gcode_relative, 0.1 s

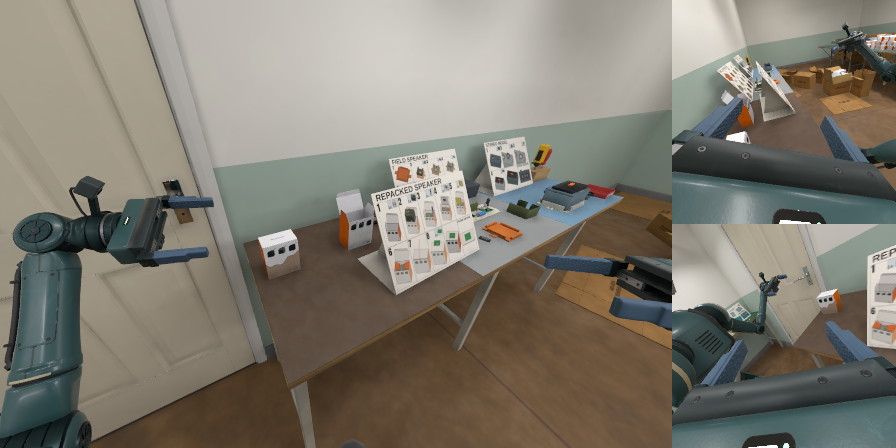R 349 -301 304, 21 98 -7, 94 -22 -27, 110. L 461 276 297, 36 -93 -9, -88 -30 -36, 110. Base. Camera 119 6 514, 86 5 -51, 6 -100 0

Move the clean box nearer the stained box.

M100 (base) 16.6 -16.3 1.3
